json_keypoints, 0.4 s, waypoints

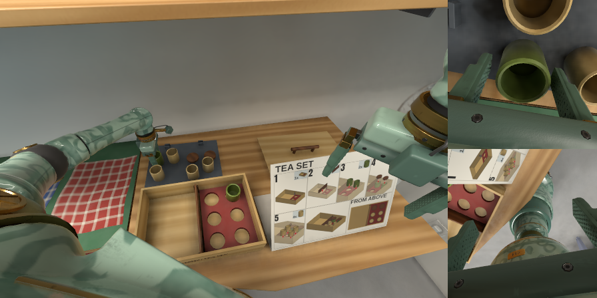R 343 -115 389, 0 1 -100, -21 -98 -1, 110. L 433 505 48, -1 1 -100, -83 -56 0, 68. Base. Head 25 48. Camera 116 33 641, 61 28 -74, 42 -91 0
{"right": {"points": [343.4, -116.5, 509.4, 357.0, -51.8, 390.0, 329.2, -178.8, 388.8]}, "left": {"points": [434.4, 504.0, 167.6, 396.3, 480.6, 47.9, 469.7, 529.6, 47.5]}, "base": [0.0, 0.0, 0.000], "head": [0.435, 0.837]}

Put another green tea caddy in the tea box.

{"right": {"points": [343.1, -116.7, 509.4, 356.7, -52.1, 390.0, 328.9, -179.1, 388.9]}, "left": {"points": [434.2, 503.7, 165.6, 398.2, 481.8, 45.8, 467.5, 528.1, 45.5]}, "base": [0.1, 0.0, 0.000]}
